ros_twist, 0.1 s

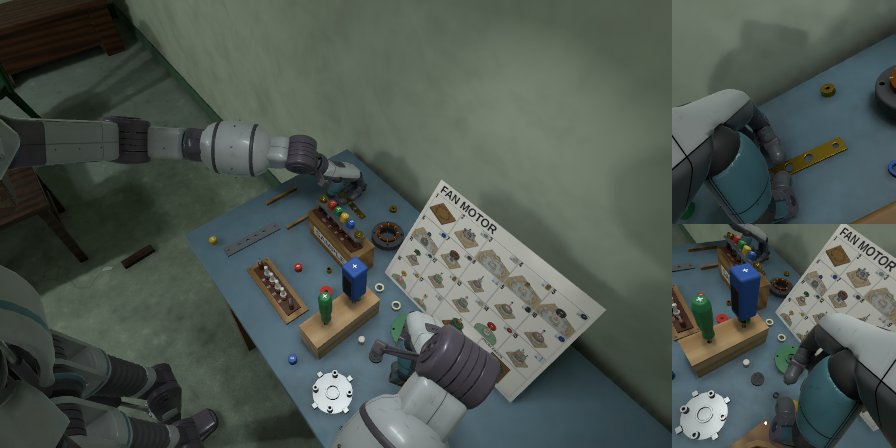R 534 -360 200, -30 7 -95, 77 61 -20, 8, tips 24 38 133, 26 78 136, 9 54 92. L 778 167 -1, 1 -14 -99, -100 -3 -1, 3, tips 24 -40 133, 27 -73 135, 9 -54 91. Base. Camera 286 -554 999, 32 53 -79, 84 -55 -2

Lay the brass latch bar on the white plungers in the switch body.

right_twist: {linear: {x: 0.000, y: 0.000, z: 0.000}, angular: {x: 0.00, y: 0.00, z: 0.00}}
right_gripper: {position: 0.008}
right_thumb: {thumb_x: 0.000, thumb_y: 0.000, thumb_z: 0.000}
right_index: {index_x: 0.000, index_y: 0.000, index_z: 0.000}
right_middle: {middle_x: 0.000, middle_y: 0.000, middle_z: 0.000}
left_twist: {linear: {x: 0.000, y: 0.000, z: 0.000}, angular: {x: 0.00, y: 0.00, z: 0.00}}
left_gripper: {position: 0.000}
left_thumb: {thumb_x: 0.000, thumb_y: 0.000, thumb_z: 0.000}
left_index: {index_x: 0.000, index_y: 0.000, index_z: 0.000}
left_middle: {middle_x: 0.000, middle_y: -0.009, middle_z: -0.012}
cmd_vel: {linear: {x: 0.000, y: 0.000}, angular: {z: 0.00}}
